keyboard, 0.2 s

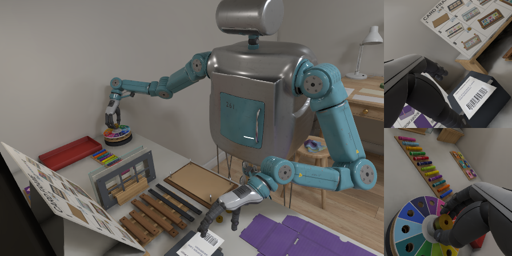R -466 582 1230, 0 100 0, -40 0 -91, 28, tips 15 26 124, 24 67 125, 7 69 125. L 31 549 471, -41 88 -24, 76 48 44, 96, tips 15 12 123, 21 -106 124, 4 -106 125. Base. Camera 1496, -3 46 89, 100 8 0

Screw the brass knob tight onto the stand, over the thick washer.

R> f1 e11 x1 thumb 0 -2 0 index -1 2 0 middle 0 -2 0
